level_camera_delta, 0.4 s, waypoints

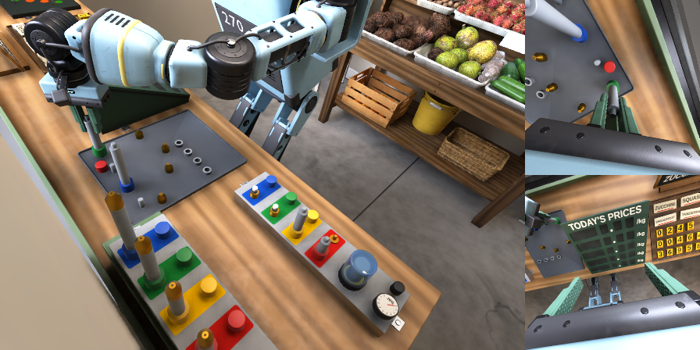R -381 201 837, 0 100 0, -69 0 72, 110. L -338 476 543, 0 100 0, -100 0 2, 18. Base. Camera 575, 9 73 67, 99 -12 0

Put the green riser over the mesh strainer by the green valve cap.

R500500500 L536467486500487500492 B500500500
